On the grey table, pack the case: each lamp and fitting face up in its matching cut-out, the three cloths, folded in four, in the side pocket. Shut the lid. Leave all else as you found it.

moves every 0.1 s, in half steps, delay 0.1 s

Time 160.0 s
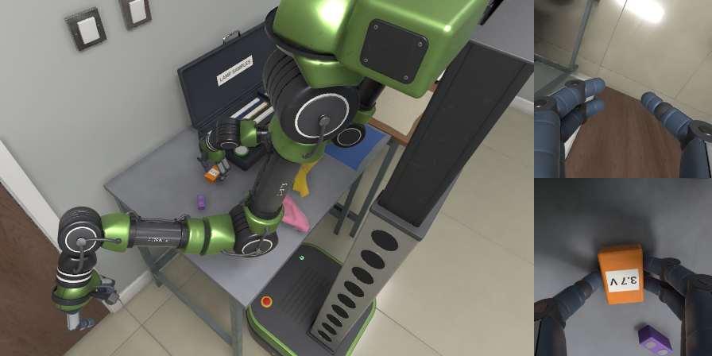C550 R464731451500600499585500447035t500474645i512526647m488526647e565668448 L414696320501600500468500405037t500528646i512474647m488474647e499668357

Ri500484495m500484495
R502498501
Rm500485496
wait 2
R502494499
R502490499
R502480499
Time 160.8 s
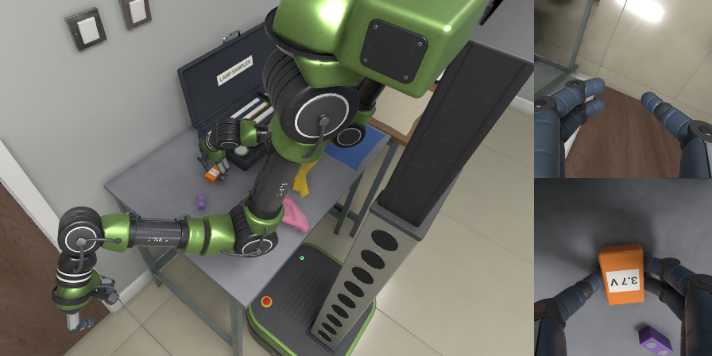C550 R464731451500600499585500447034t500474645i512526646m488526646e565668448 L414696320501600500468500405037t500528646i512474647m488474647e499668357

R502472499
R502464501502498499500
R504458501501500498500
R505454503
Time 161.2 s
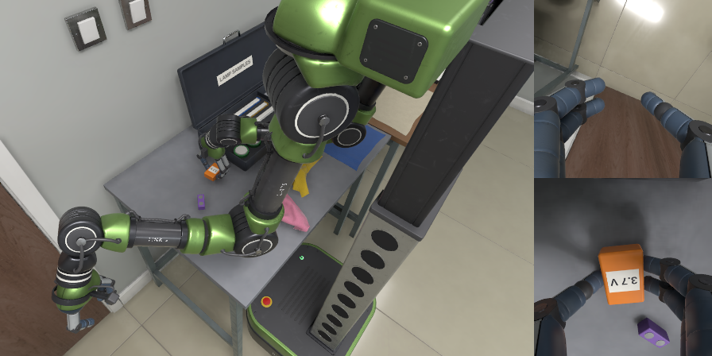C550 R464726451500600500585500447034t500474645i512526646m488526646e565668448 L414696320501600500468500405037t500528646i512474647m488474647e499668357

R508452506500506500500
R514454513500512500500
R521456521500518500500
R527460529500524500500
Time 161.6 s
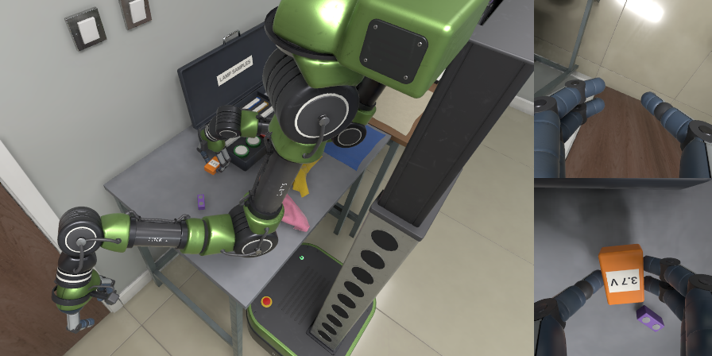C550 R465718453500600500583500444034t500474645i512526646m488526646e566668448 L414696320501600500468500405037t500528646i512474647m488474647e499668357

R533466536500530500500
R537476539500534500500
R539486541502536499500
R540494543501536498500
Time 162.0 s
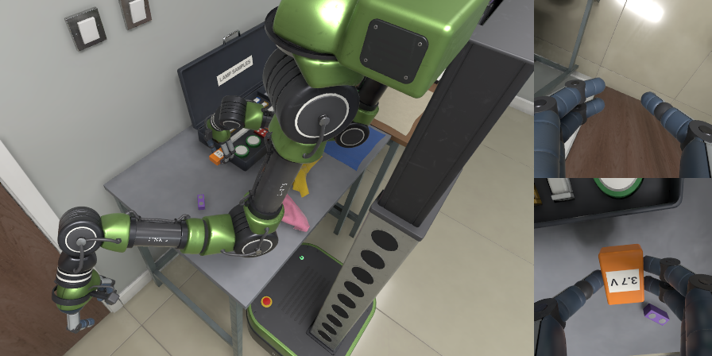C550 R470713459500600500571500430034t500474645i512526646m488526646e569669449 L414696320501600500468500405037t500528646i512474647m488474647e499668357

R538496543500534500500
R538498545500534500500
R540498545500536500500
R540498543502536499500
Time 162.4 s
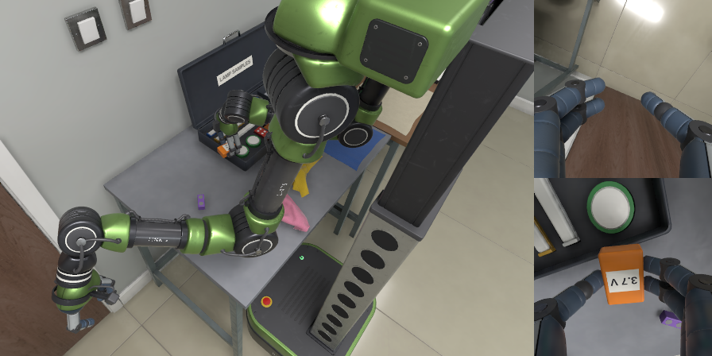C550 R477712466500600500555500416034t500474645i512526646m488526646e573669449 L414696320501600500468500405037t500528646i512474647m488474647e499668357

R538500543502536499500
R538500543502534499500
R540500543499534498500
R540498543500536500500
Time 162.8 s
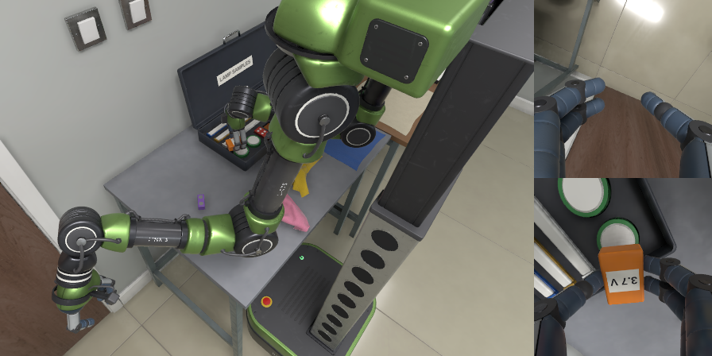C550 R483713474500600500536500407034t500474645i512526646m488526646e575669450 L414696320501600500468500405037t500528646i512474647m488474647e499668357

R540498545500536500500
R538498543500536500500
R538500545502536499500
R538500543502536499500
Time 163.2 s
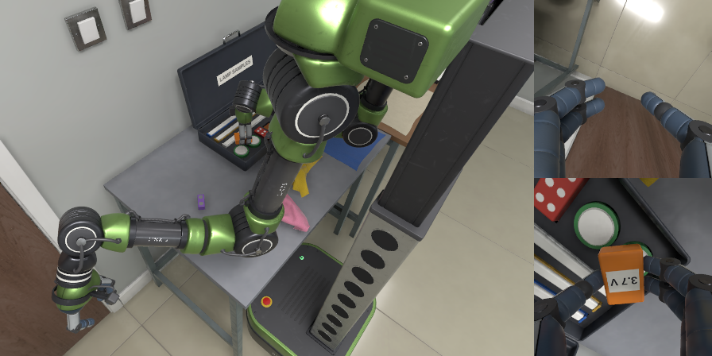C550 R489713481500600500515500401034t500474645i512526646m488526646e577670451 L414696320501600500468500405037t500528646i512474647m488474647e499668357

R540500543500534500500
R540498543500534500500
R540498545499536498500
R538498545502536499500
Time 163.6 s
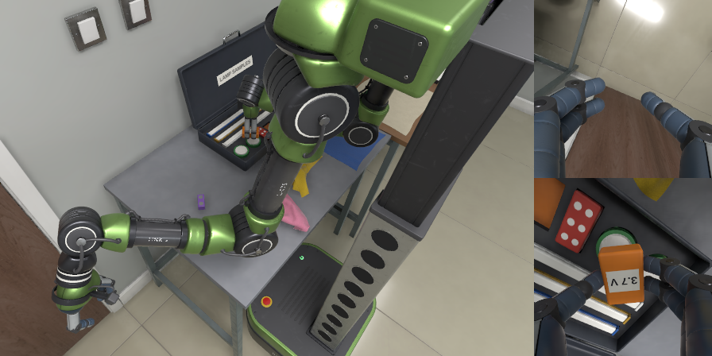C550 R496713489500600500494500400034t500474645i512526646m488526646e578670451 L414696320501600500468500405037t500528646i512474647m488474647e499668357

R538500543502536499500
R538500543500534500500
R538500543500534500500
R540500545500536500500
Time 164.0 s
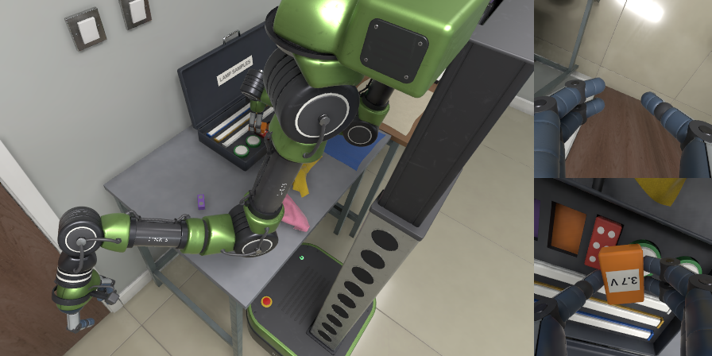C550 R502713496500600500473500404034t500474645i512526646m488526646e578670452 L414696320501600500468500405037t500528646i512474647m488474647e499668357

R540500543502536499500
R540504543500536500500
R540506543499534498500
R537512539500532500500
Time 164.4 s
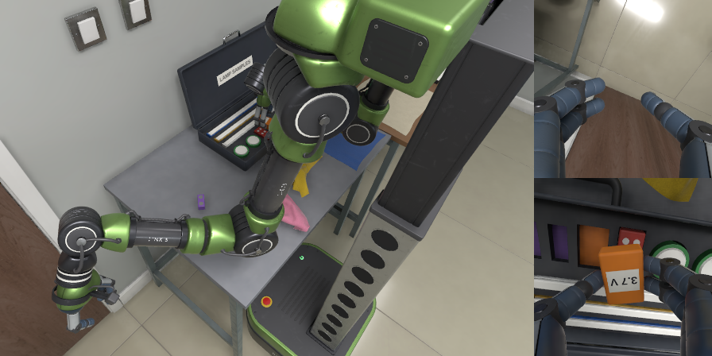C550 R509713504500600500453500412034t500474645i512526646m488526646e578670453 L414696320501600500468500405037t500528646i512474647m488474647e499668357

R533516534502528499500
R526518526502520499500
R520518517500514500500
R511514509500508500500
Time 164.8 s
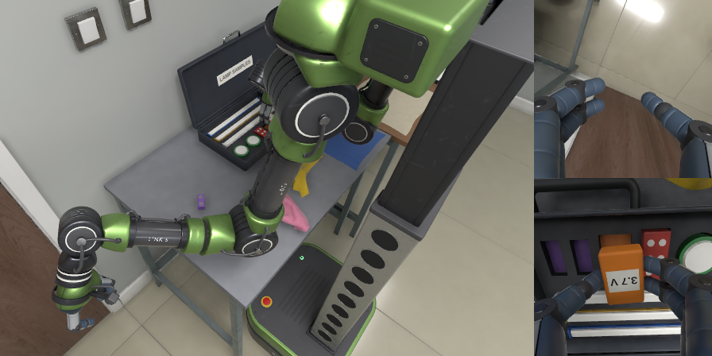C550 R514716510500600500440500420034t500474645i512526646m488526646e578670453 L414696320501600500468500405037t500528646i512474647m488474647e499668357

R505510503
R502506501
hold
hold
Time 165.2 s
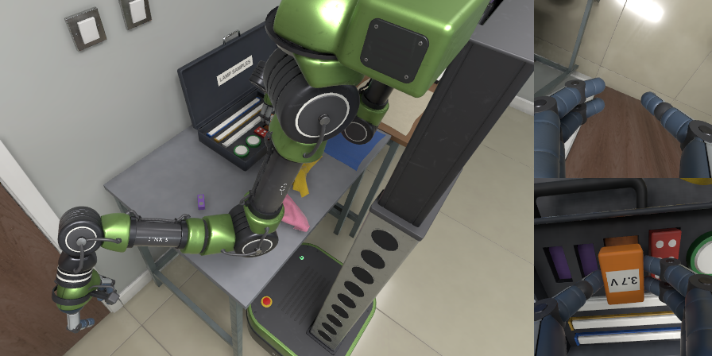C550 R515718510500600500438500422034t500474645i512526646m488526646e578670454 L414696320501600500468500405037t500528646i512474647m488474647e499668357

hold
R506500500
R513500502
R522500504
R531502507
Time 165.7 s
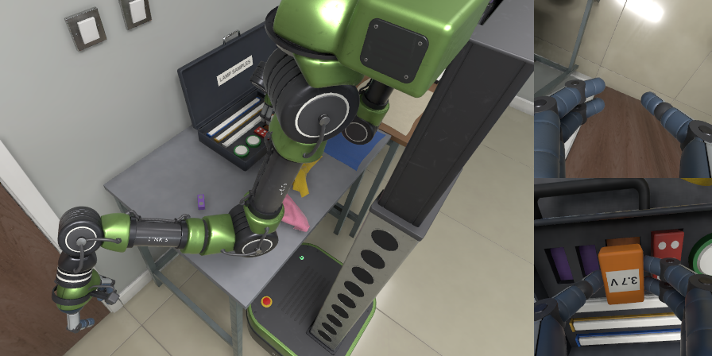C550 R516718511500600500438500422034t500474645i512526646m488526646e579670453 L414696320501600500468500405037t500528646i512474647m488474647e499668357

R536502510
R541504511
R541504513
R543504512
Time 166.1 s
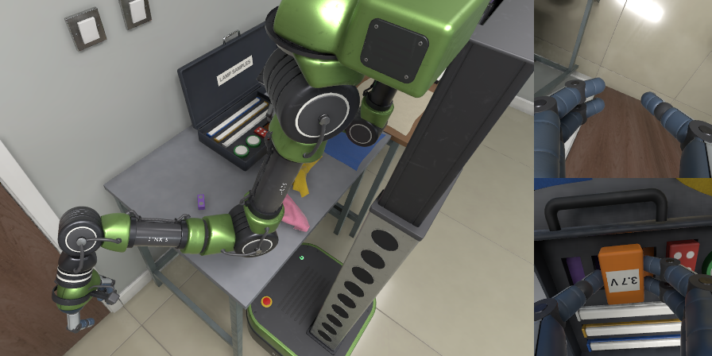C550 R522719513500600500438500422034t500474645i512526646m488526646e583670451 L414696320501600500468500405037t500528646i512474647m488474647e499668357

R543502512
R543502510
R543504510
R548506509
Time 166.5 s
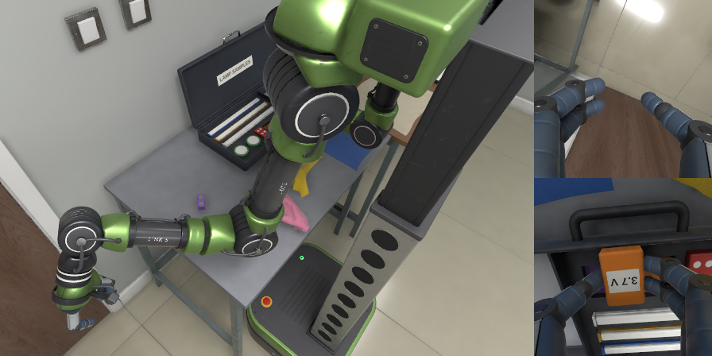C550 R528720515499600501438500422034t500475644i512526647m488526646e586670449 L414696320501600500468500405037t500528646i512474647m488474647e499668357

R554506507t500517495i500483494m500484495
R554506505
R554506505
R556510505t500518494i500483496m500485496
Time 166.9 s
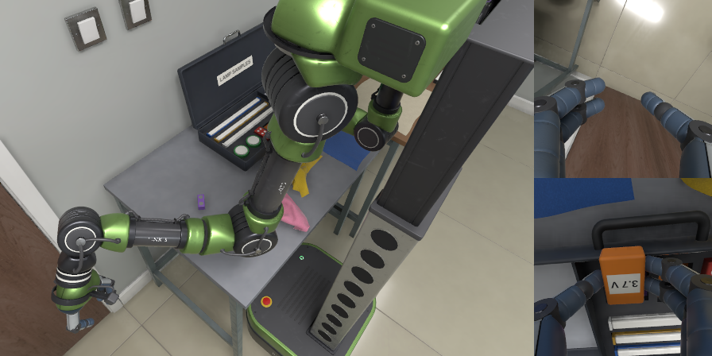C550 R535720517499600501437500422034t500475644i512527646m488526646e589670446 L414696320501600500468500405037t500528646i512474647m488474647e499668357

R554510507
R554514505
R549518502
R542522500
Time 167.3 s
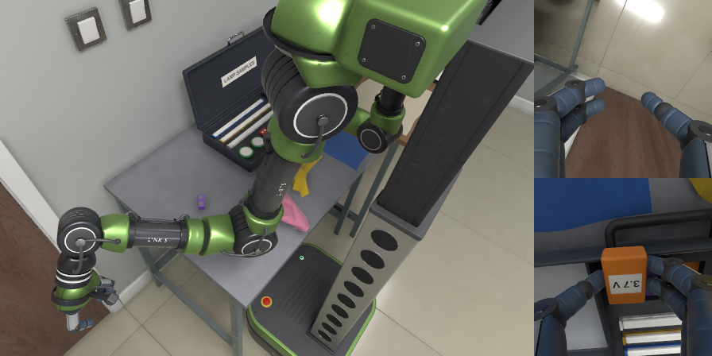C550 R541720519498600500436499423034t500477644i512529646m488527647e591670444 L414696320501600500468500405037t500528646i512474647m488474647e499668357

R535528498
R530532495
R527534492
R527536492
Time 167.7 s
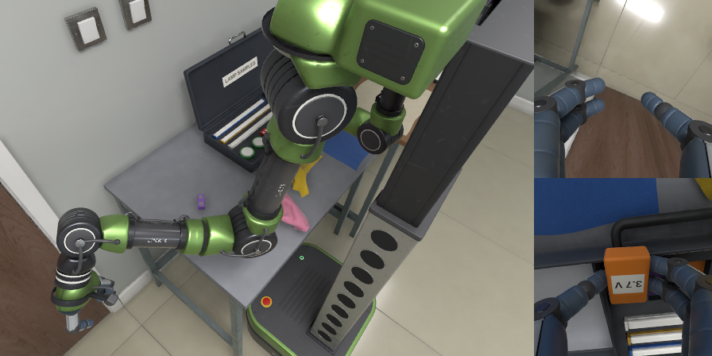C550 R542720520497600500436498423035t500478644i512531645m488529647e591670444 L414697320501600500468500405037t500528646i512474647m488474647e499668357

hold
hold
hold
R522528491
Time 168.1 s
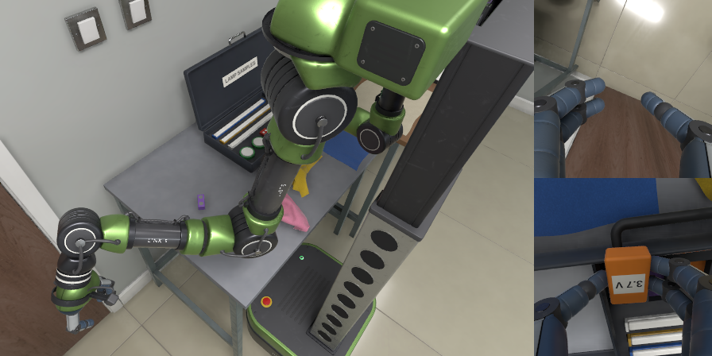C550 R542721520497600499436497424035t500479643i512532644m488530647e591670444 L414697320501600500468500405037t500528646i512474647m488474647e499668357

R519524492
R513514494
R505504496
R499492498
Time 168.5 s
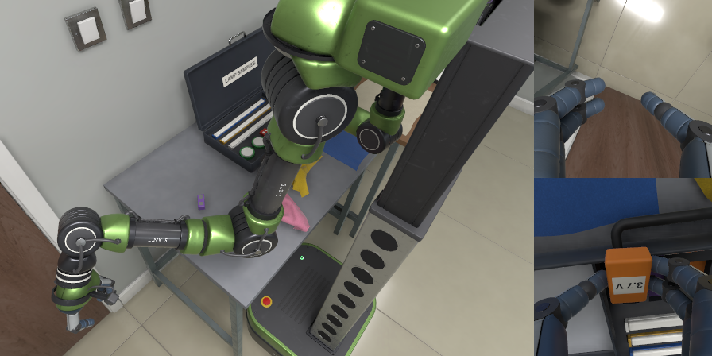C550 R542720520498600499436498423034t500479643i512531645m488529647e590670444 L414696320501600500468500405037t500528646i512474647m488474647e499668357

R494480500
R484470496
R474466491
R461476480i500483496m500484496
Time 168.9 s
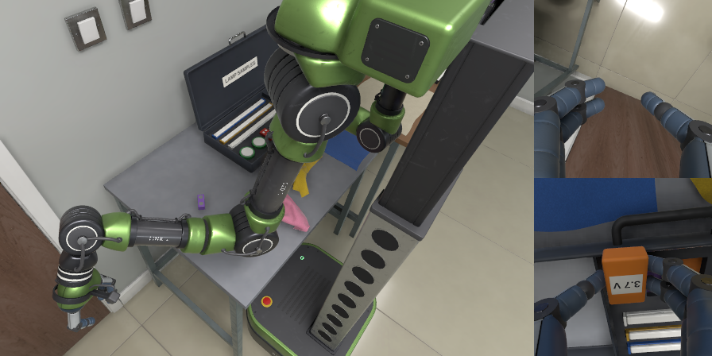C550 R540716520500600500437500422034t500477644i512528647m488527647e590670446 L414696321501600500468500405037t500528646i512474647m488474647e499668357

R450486473
R440496465
R437502462
R439504462
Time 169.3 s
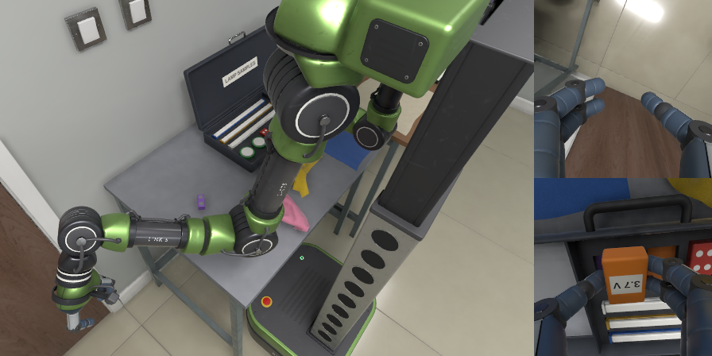C550 R530715515501600501437501422034t500477644i512528647m488527647e587670449 L414696320501600500468500405037t500528646i512474647m488474647e499668357

R442502465
R454502470
R467502479
hold
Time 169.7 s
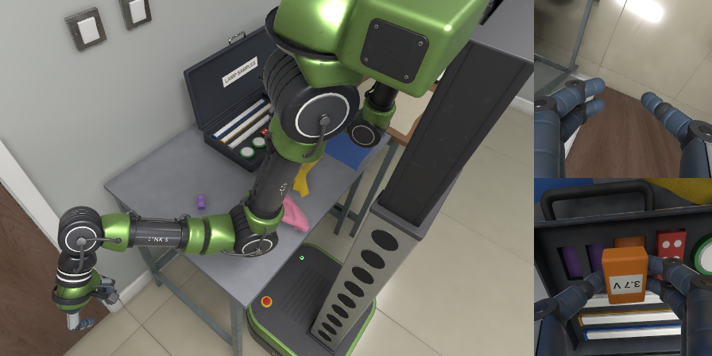C550 R521715509501600501437501422034t500477644i512528647m488527647e583670451 L414696320501600500468500405037t500528646i512474647m488474647e499668357

R494500495
hold
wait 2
R504502501501498504500
R504508501502498508500
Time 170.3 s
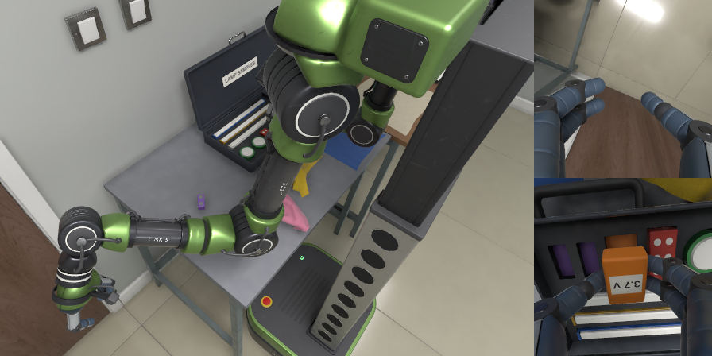C550 R520715509500600500438500422034t500477644i512528647m488527647e583670451 L414696320501600500468500405037t500528646i512474647m488474647e499668357

R506514500506496513500
R506520500509496516500
R507524502511496518500
R507526502509496516500
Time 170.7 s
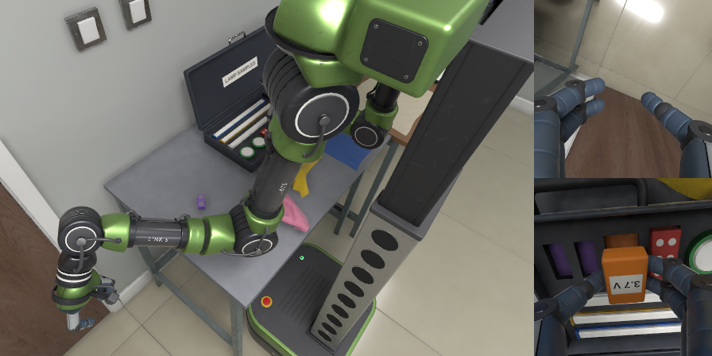C550 R520718509493600504439499420034t500477644i512528647m488527647e588670448 L414696320501600500468500405037t500528646i512474647m488474647e499668357

R506524500508496512500
R504520499
R504516499
R502510499
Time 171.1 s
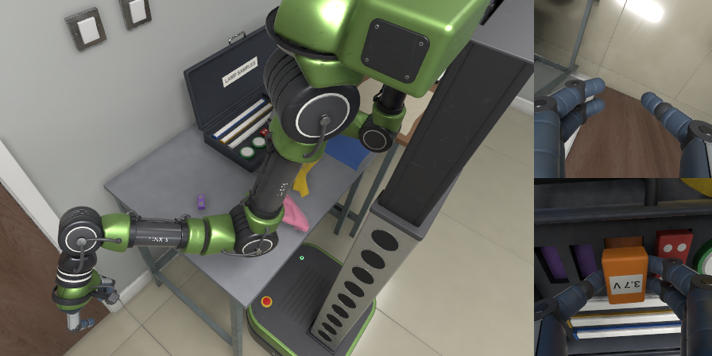C550 R521722509487599508441498419034t500477644i512528647m488527647e592670446 L414696320501600500468500405037t500528646i512474647m488474647e499668357

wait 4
Rt500517494i500482495m500485496
R502500499
hold
hold
R502502499
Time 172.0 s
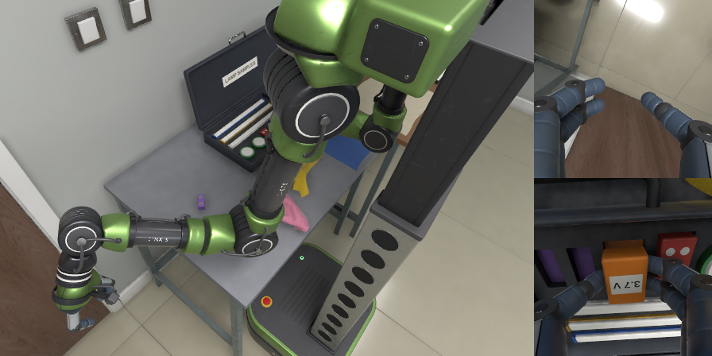C550 R521723509486599508441498419034t500477644i512528647m488528647e592670446 L414696320501600500468500405037t500528646i512474647m488474647e499668357

R502504499
R502506499
R502506499
R504506499
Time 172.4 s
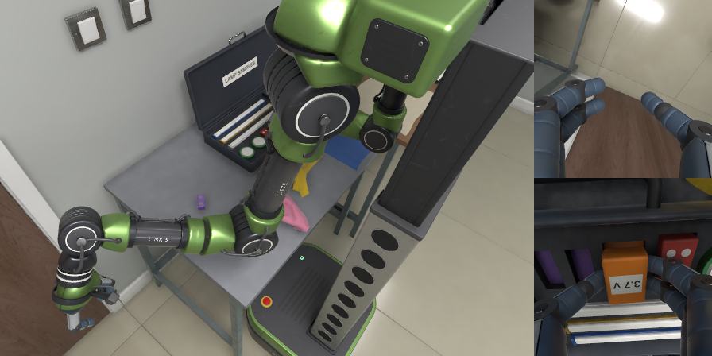C550 R521725509486599508441498419034t500477644i512528647m488528647e592670446 L414696320501600500468500405037t500528646i512474647m488474647e499668357

R504506499500502500500
hold
hold
hold
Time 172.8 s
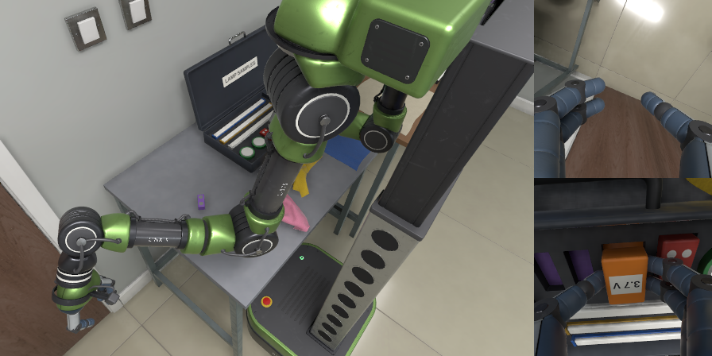C550 R521725509486599508440498420034t500476644i512528646m488527647e592670446 L414696320501600500468500405037t500528646i512474647m488474647e499668357

R504504499
R504502499
hold
R505502496
R505504496
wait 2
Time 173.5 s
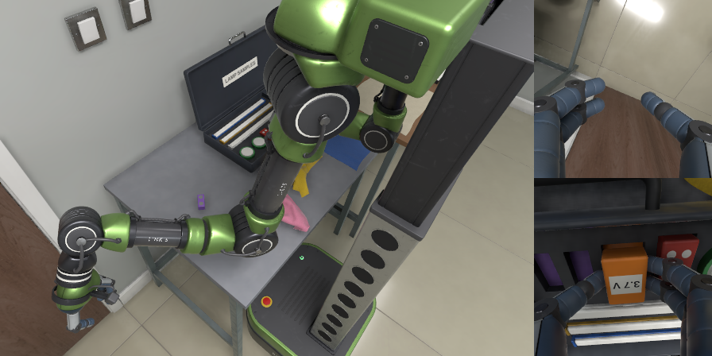C550 R521725509486599508440498420034t500476644i512528646m488527647e592670446 L414696320501600500468500405037t500528646i512474647m488474647e499668357

hold
R504502499
hold
R502500499
hold
R502498501
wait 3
R502500499t500512496i500486496m500489497
Rt500504499i500495499m500496499
Rt500499500i500501500m500501500
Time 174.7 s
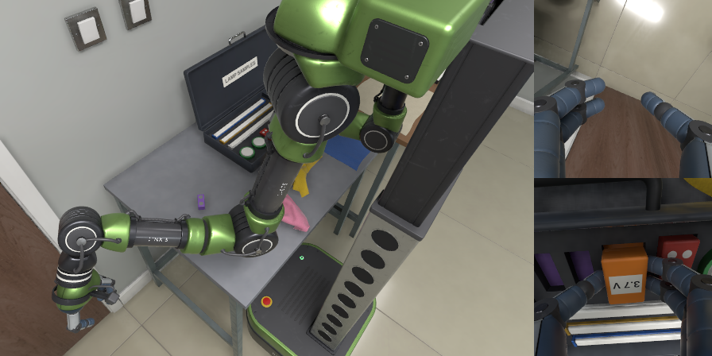C550 R521725509487599508440498420034t500476644i512528647m488527647e592670446 L414696320501600500468500405037t500528646i512474647m488474647e499668357

Rt500498500i500502500m500502500
Ri500502500m500502500
hold
hold
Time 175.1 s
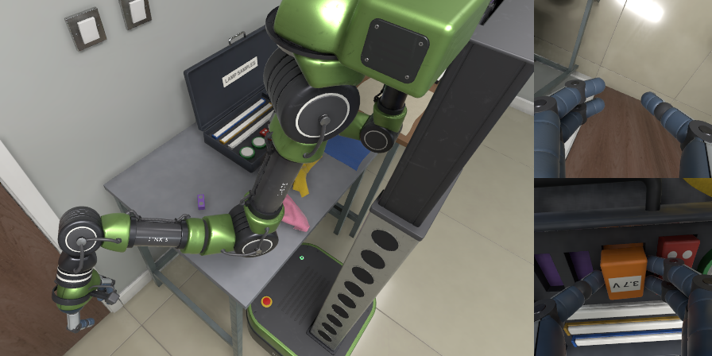C550 R521725509487599508440498420039t500473644i512529646m488529647e592670446 L414696320501600500468500405037t500528646i512474647m488474647e499668357

Rt500501500i500502500
hold
hold
R502494499
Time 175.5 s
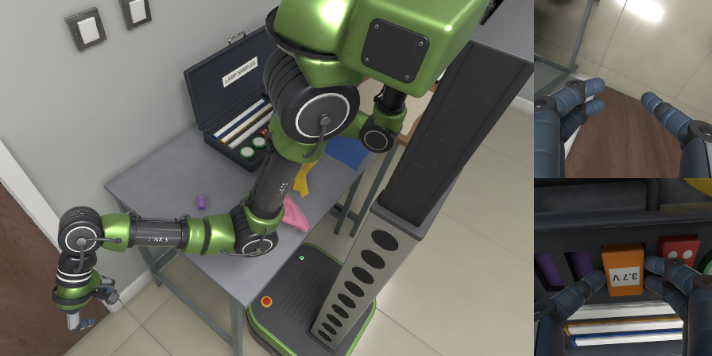C550 R521725509487599508440498420039t500474644i512530646m488530647e592670446 L414696320501600500468500405037t500528646i512474647m488474647e499668357

R502486499i500502501
R502476499
R501466498499498498500t500499500i500499500
R500458492497494497500t500497501i500498500
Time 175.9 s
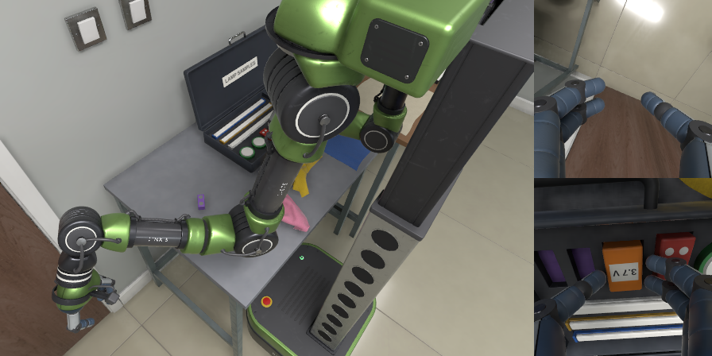C550 R521721509487599508441499420039t500474644i512531647m488530647e592670446 L414696320501600500468500405037t500528646i512474647m488474647e499668357

R496454480496486495500
R491452463498478492500t500497501
R488450445497468488500i500499500
R485448434496462487500m500499499
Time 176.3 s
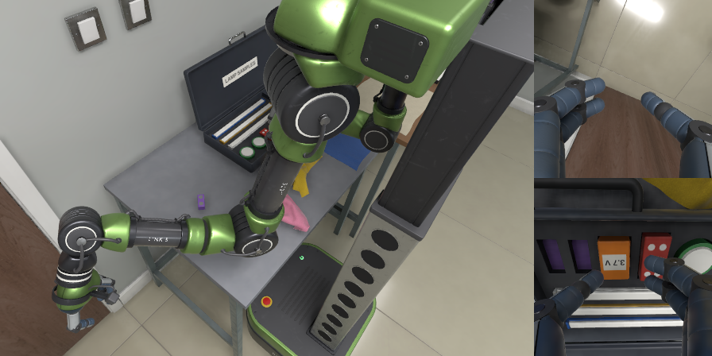C550 R519713503491599505450500413042t500471645i512530647m488530647e592670446 L414696320501600500468500405037t500528646i512474647m488474647e499668357

R483448428494458485500
R481454428494456487500
R477460430495456489500
R471474436496456493500
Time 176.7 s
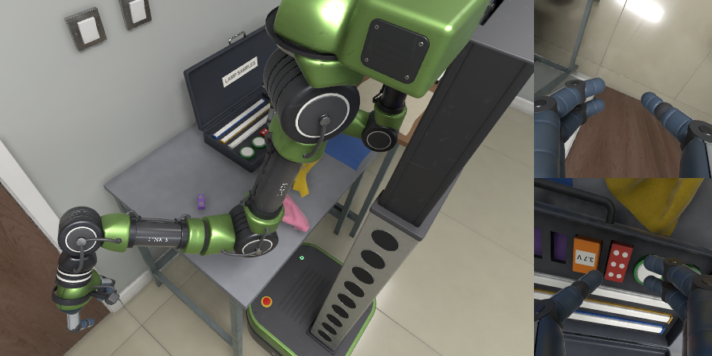C550 R516705491498600501474500403041t500470645i512529647m488529646e592670447 L414696320501600500468500405037t500528646i512474647m488474647e499668357

R464486440497456497500
R460496443498454499500
R458500443500454500500
R457500444500454500500
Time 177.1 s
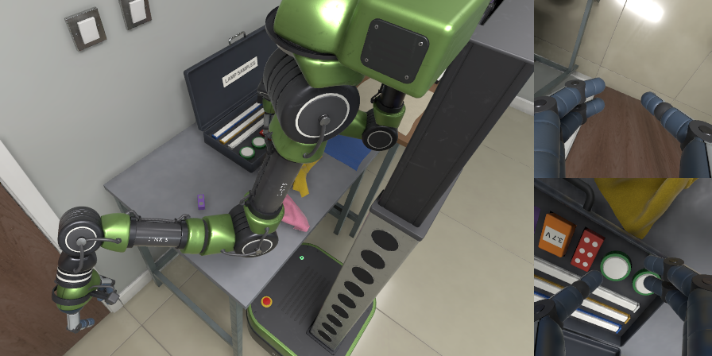C550 R509703480500600500501500400041t500470645i512529647m488529646e591670448 L414696320501600500468500405037t500528646i512474647m488474647e499668357

R457502446498454501500
R457502446498454501500
R457502446499454502500
R457500446499454502500
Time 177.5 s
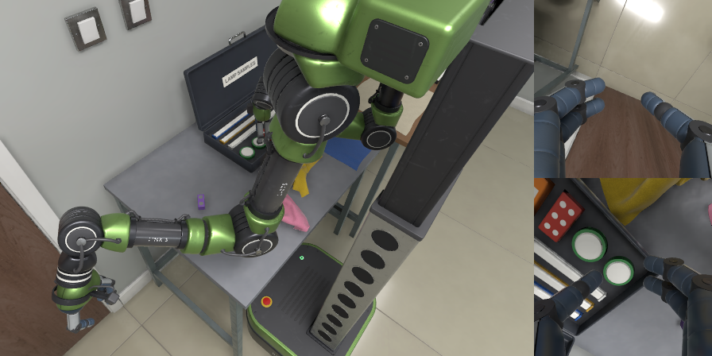C550 R501704471501600500529500404041t500470645i512529647m488529646e589670449 L414696320501600500468500405037t500528646i512474647m488474647e499668357

R457500446499454502500
R457502446498454501500
R455502445498454501500
R455500446499454502500
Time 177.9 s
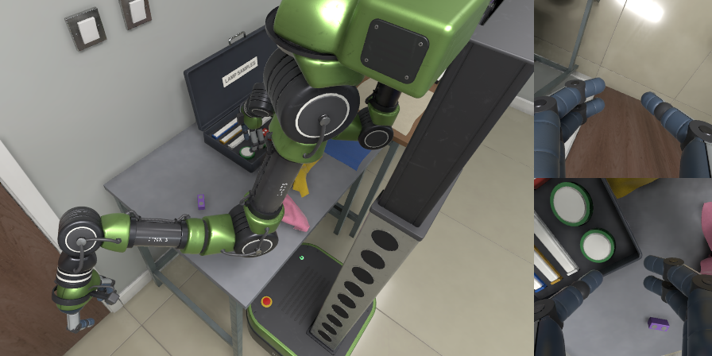C550 R493704461501600500554499416041t500470645i512529647m488529646e585670449 L414696320501600500468500405037t500528646i512474647m488474647e499668357

R457502446501454502500
R457500446501454502500
R457500446499454502500
R457502446498454501500
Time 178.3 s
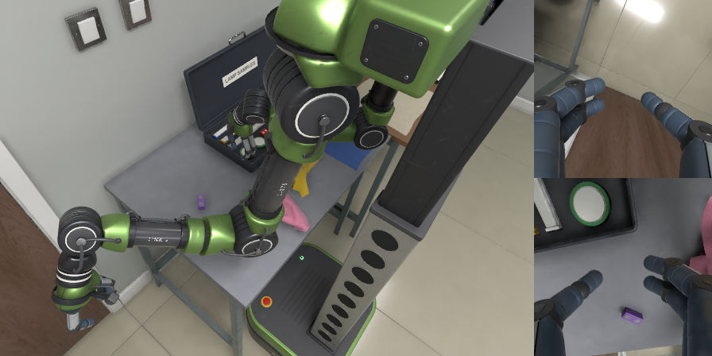C550 R484705452500600500575500434041t500470645i512529647m488529646e581670448 L414696320501600500468500405037t500528646i512474647m488474647e499668357

R457502446498454501500
R457502444498454501500
R457500444499454502500
R457504446499454502500
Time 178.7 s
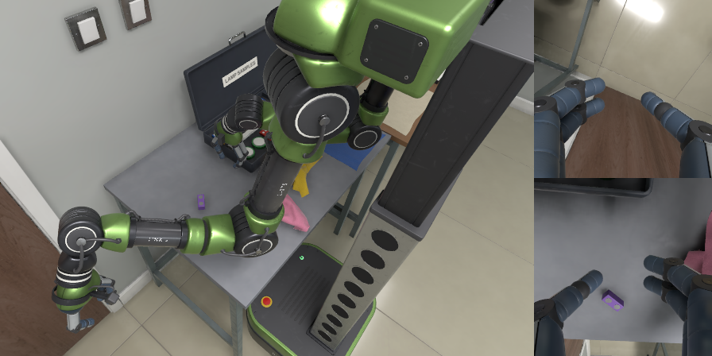C550 R476705442501600500590499457041t500470645i512529647m488529646e575669447 L414696320501600500468500405037t500528646i512474647m488474647e499668357

R455508446499456502500
R456518448498462501500
R454528449498466501500
R454538449499470502500
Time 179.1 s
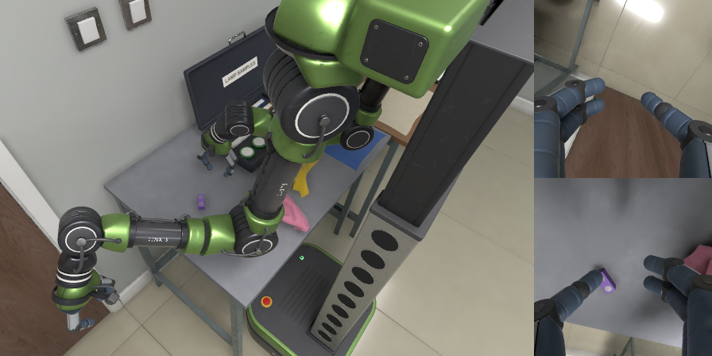C550 R468708433501600500598499480041t500470645i512529647m488529646e568668446 L414696320501600500468500405037t500528646i512474647m488474647e499668357

R452542449499472502500
R454544451501474502500
R457542454501476502500
R467532464499482502500
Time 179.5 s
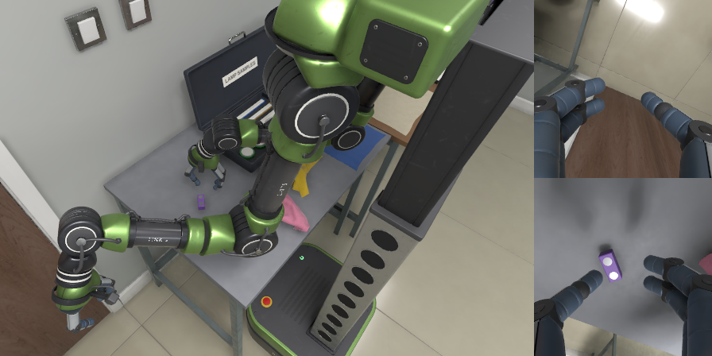C550 R460716424501600500600499497041t500470645i512529647m488529646e561667443 L414696320501600500468500405037t500528646i512474647m488474647e499668357

R476522476498486501500
R490512486
hold
hold
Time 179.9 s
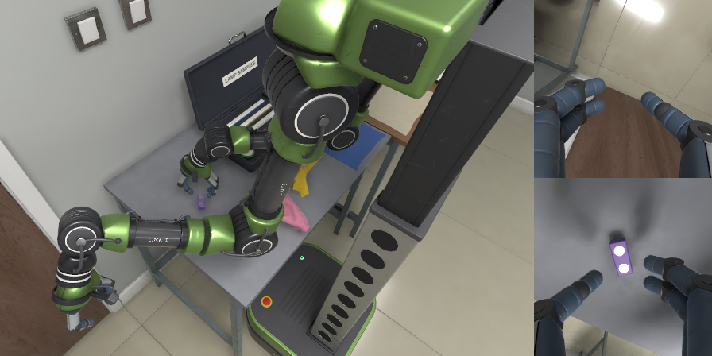C550 R456719421501600500600499503041t500470645i512529647m488529646e558665442 L414696320501600500468500405037t500528646i512474647m488474647e499668357

hold
R502506501t500504500i500496500m500496500
R502514501501498502500t500504499i500496499m500497500
R502526501501496502500t500503500i500496500
R502534501501496502500t500505499i500495499m500496499
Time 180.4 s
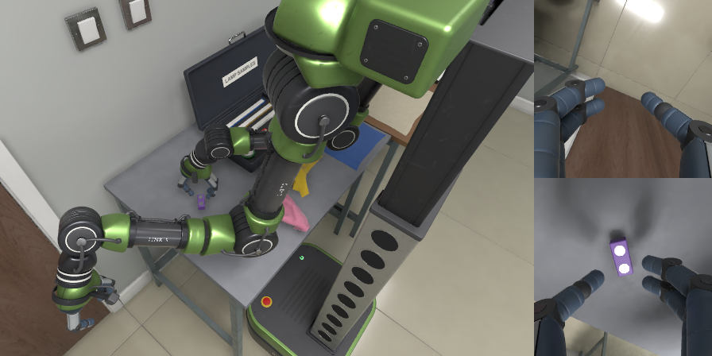C550 R456721421500600500600500503036t500473645i512526646m488526646e558666442 L414696320501600500468500405037t500528646i512474647m488474647e499668357

R501538502501496502500t500511497i500491498m500492498
R501540502501496502500t500499500i500501500m500500501
R501534502t500496501i500503501m500502501
R502528499t500494502
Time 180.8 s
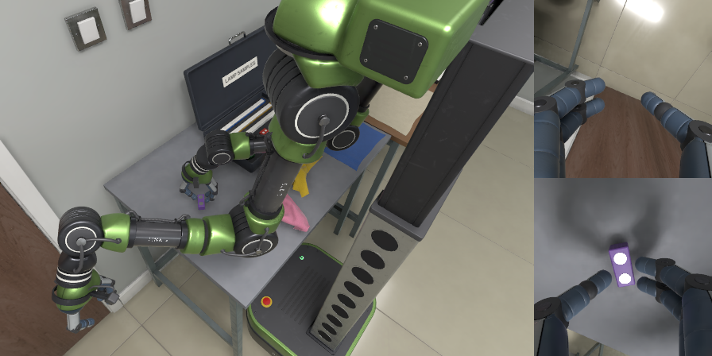C550 R456727421500600500600500506027t500478644i512522646m488522646e558666442 L414696320501600500468500405037t500528646i512474647m488474647e499668357

R502520499
R504512499
R502506501
hold
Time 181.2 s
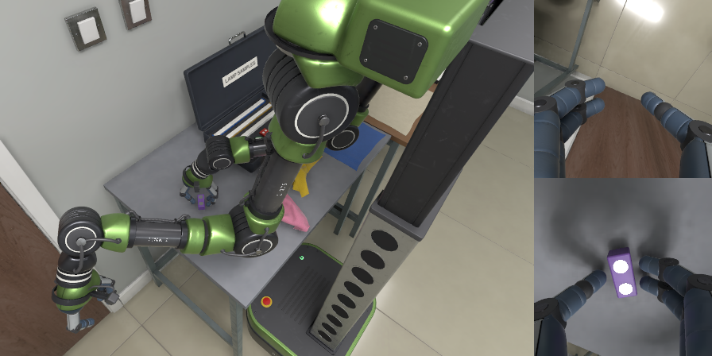C550 R456731421499600500600501506033t500474645i512525647m488525646e558665442 L414696320501600500468500405037t500528646i512474647m488474647e499668357

hold
hold
Rt500504500i500495500m500496500
Rt500505500m500495500
Rt500505500i500494500
